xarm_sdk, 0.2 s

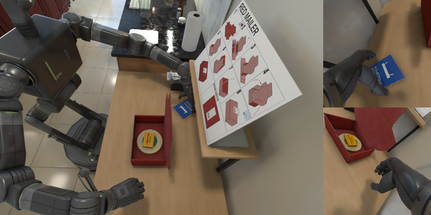R 543 -393 942, 4 4 -100, 71 71 5, 35, tips 15 22 125, 21 72 125, 4 71 125, -12 72 122, -28 74 109. L 696 148 844, -3 -6 -100, -78 63 -2, 96, tips 15 18 120, 21 -112 121, 4 -113 122, -12 -113 118, -28 -109 98. Base. Camera 636 -464 1647, -8 56 -82, 97 25 7
right.set_servo_cartesian([542.8, -393.3, 941.6, 177.1, 0.0, 135.0])
right.set_gripper_position(307)
right.move_thumb(15.3, 21.9, 124.7)
right.move_index(20.9, 71.8, 125.5)
right.move_middle(4.1, 71.4, 124.9)
right.move_ring(-12.1, 72.1, 121.8)
right.move_little(-27.7, 74.1, 108.9)
left.set_servo_cartesian([696.4, 148.5, 843.8, -179.0, -3.7, -128.8])
left.set_gripper_position(850)
left.move_thumb(15.1, 18.3, 119.5)
left.move_index(21.5, -111.8, 120.7)
left.move_middle(4.1, -112.5, 121.8)
left.move_ring(-12.3, -112.9, 118.0)
left.move_little(-28.2, -109.4, 98.4)
base.move(0.0, 0.0, 0.0)

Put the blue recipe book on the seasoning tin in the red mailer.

right.set_servo_cartesian([542.8, -393.2, 941.7, 177.1, 0.0, 135.0])
right.set_gripper_position(306)
right.move_thumb(15.3, 22.0, 124.7)
right.move_index(20.9, 71.5, 125.1)
right.move_middle(3.3, 71.5, 125.4)
right.move_ring(-12.1, 72.0, 121.8)
right.move_little(-27.7, 74.3, 109.0)
left.set_servo_cartesian([696.5, 149.1, 822.1, -179.1, -3.8, -129.3])
left.set_gripper_position(847)
left.move_thumb(15.0, 15.4, 120.9)
left.move_index(21.4, -110.3, 121.2)
left.move_middle(4.1, -112.4, 122.0)
left.move_ring(-12.3, -111.1, 118.8)
left.move_little(-28.3, -108.9, 99.2)
base.move(-0.1, 0.0, 0.0)
